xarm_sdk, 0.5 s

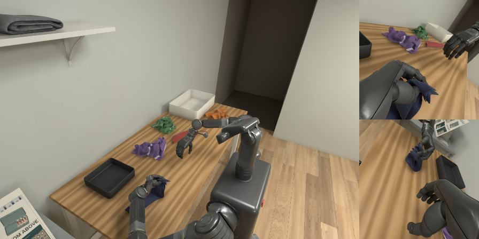R 424 -354 132, 0 0 -100, 33 94 0, 59, tips 15 10 124, 21 84 126, 4 84 125, -13 84 122, -28 86 109. L 435 -98 96, -50 -73 -47, -82 57 0, 0, tips 14 -55 118, 28 -52 124, 4 -61 127, -12 -52 121, -28 -54 109. Base. Camera -58 650 1052, 41 -76 -50, -86 -50 5
right.set_servo_cartesian([424.0, -354.3, 131.8, -179.8, -0.2, 160.7])
right.set_gripper_position(519)
right.move_thumb(15.0, 10.0, 124.2)
right.move_index(20.9, 83.6, 125.5)
right.move_middle(4.4, 83.8, 125.1)
right.move_ring(-12.7, 83.8, 121.9)
right.move_little(-27.5, 85.8, 109.2)
left.set_servo_cartesian([435.3, -97.7, 96.3, 179.9, -62.1, -124.5])
left.set_gripper_position(0)
left.move_thumb(14.3, -55.0, 117.9)
left.move_index(28.4, -51.7, 123.6)
left.move_middle(3.9, -61.5, 126.7)
left.move_ring(-12.4, -51.7, 121.5)
left.move_little(-27.7, -53.6, 109.4)
base.move(0.0, 0.0, 0.0)

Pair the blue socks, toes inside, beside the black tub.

right.set_servo_cartesian([424.1, -354.4, 131.8, -179.8, -0.2, 160.7])
right.set_gripper_position(517)
right.move_thumb(14.9, 10.3, 124.2)
right.move_index(21.0, 83.4, 125.5)
right.move_middle(4.5, 83.6, 125.0)
right.move_ring(-12.8, 83.6, 121.9)
right.move_little(-27.5, 85.8, 109.1)
left.set_servo_cartesian([460.6, -58.7, 81.0, 180.5, -70.4, -121.2])
left.move_thumb(20.3, -77.5, 101.6)
left.move_index(20.2, -37.2, 116.6)
left.move_middle(4.9, -45.8, 119.3)
left.move_ring(-12.0, -51.3, 122.1)
left.move_little(-27.6, -53.5, 109.4)
